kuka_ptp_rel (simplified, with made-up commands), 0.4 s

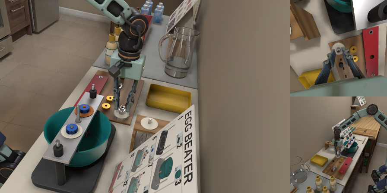R joints 1 48 27 83 -25 55 -56, 582 165 880, 0 0 -100, -100 2 0, 28. Torso joints 341. Base. Camera 672 -449 1380, -3 81 -59, 98 15 15

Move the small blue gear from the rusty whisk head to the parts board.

PTP_REL {A1 0.89, A2 -4.61, A3 1.72, A4 -2.04, A5 2.32, A6 6.40, A7 -1.62}
